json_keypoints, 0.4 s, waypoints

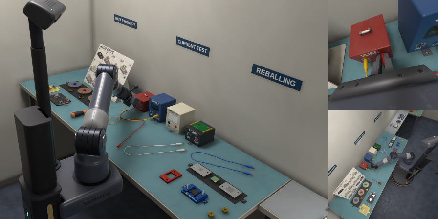R 640 446 52, 74 6 -67, 6 -100 -3, 10. Base. Camera -515 -1078 1018, 59 66 -46, 76 -64 6
{"arm": {"points": [550.5, 438.1, 131.7, 638.7, 460.8, 52.1, 640.5, 430.5, 51.2]}, "base": [0.0, 0.0, 0.000]}

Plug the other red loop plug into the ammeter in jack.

{"arm": {"points": [510.4, 431.1, 168.6, 598.5, 460.9, 88.1, 595.7, 406.9, 83.3]}, "base": [-0.3, -0.1, 0.001]}
